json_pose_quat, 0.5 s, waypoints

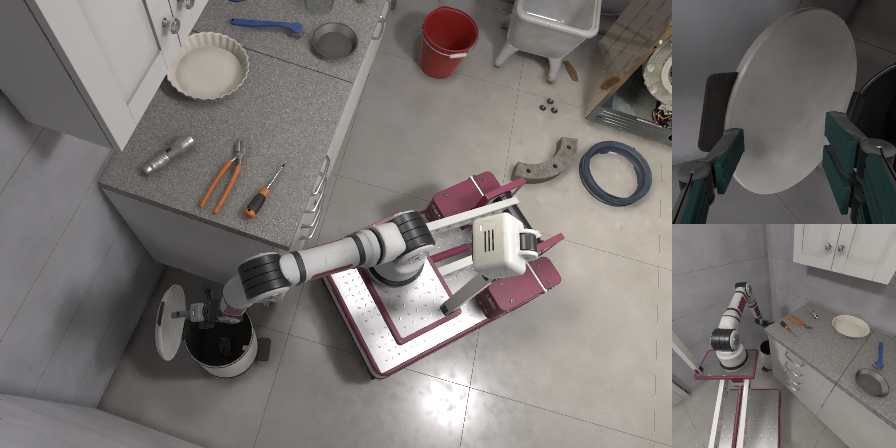R 922 -172 602, 54 -37 -76, -76 18 -63, 58. Camera 793 294 2264, -24 -30 -92, -89 45 9
{"arm": {"position": [0.922, -0.172, 0.602], "rotation": [0.117, -0.548, 0.761, -0.327], "gripper": 0.058}}

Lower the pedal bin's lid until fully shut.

{"arm": {"position": [0.954, -0.191, 0.652], "rotation": [0.156, -0.475, 0.820, -0.279], "gripper": 0.057}}
